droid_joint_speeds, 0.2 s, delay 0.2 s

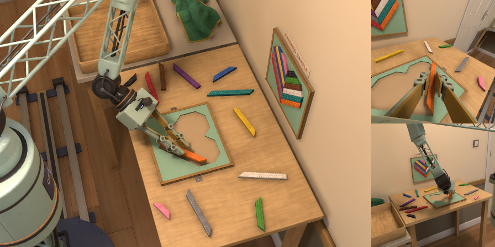R joints -36 75 135 63 -63 34, 580 68 869, 56 -57 -60, -72 -70 0, 19. Torso joints 349. Camera 363 -850 2343, 15 56 -82, 95 -30 -3

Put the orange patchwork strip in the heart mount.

[0.01, 0.06, -0.04, -0.04, -0.01, 0.05, 1.00, 0.000]
